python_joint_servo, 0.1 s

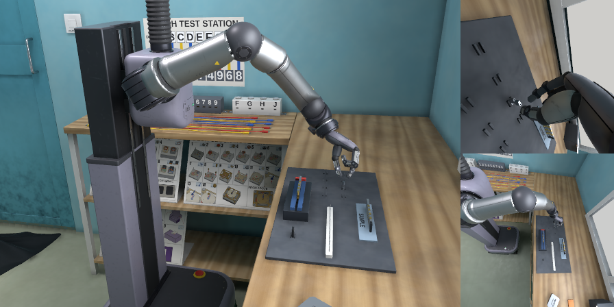R joints 120 2 33 88 -102 -52 81, 582 -55 55, 1 -42 -91, 100 3 -1, 3, tips 17 28 105, 18 50 105, 6 37 63, -8 34 56. Torso joints 684. Base. Camera 565 -1156 537, -25 90 -37, 97 26 -3
arm.servo_j([2.086, 0.028, 0.570, 1.540, -1.777, -0.901, 1.408])
arm.gripper.move(0.003)
arm.move_thumb(0.017, 0.028, 0.105)
arm.move_index(0.018, 0.050, 0.105)
arm.move_middle(0.006, 0.037, 0.063)
arm.move_ring(-0.008, 0.034, 0.056)
torso.move(0.684)
base.move(0.000, 0.000, 0.000)

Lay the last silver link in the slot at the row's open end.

arm.servo_j([2.042, 0.007, 0.549, 1.517, -1.811, -0.884, 1.450])
